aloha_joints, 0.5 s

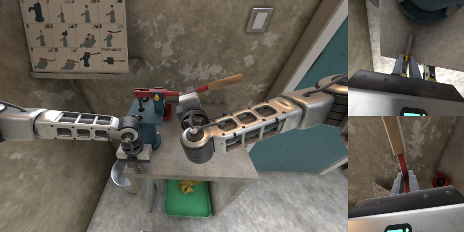R joints 90 20 -109 125 -6 -105 -4, 488 -36 282, 100 1 0, 0 -35 -94, 15. L joints 80 42 -107 114 -102 73 -106, 346 152 16, -10 0 -100, 0 -100 0, 16. Torso joints 354. Base. Head 3 41. Camera 124 4 495, 75 4 -66, 5 -100 0
[1.395, 0.740, -1.871, 1.982, -1.772, 1.273, -1.857, 0.15, 1.578, 0.357, -1.899, 2.176, -0.110, -1.827, -0.075, 0.14, 0.354, 0.000, 0.000, 0.000, 0.049, 0.720]

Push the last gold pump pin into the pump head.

[1.567, 0.787, -1.790, 2.083, -1.589, 1.405, -1.848, 0.00, 1.582, 0.355, -1.896, 2.176, -0.104, -1.830, -0.083, 0.00, 0.353, 0.000, 0.000, 0.000, 0.049, 0.718]
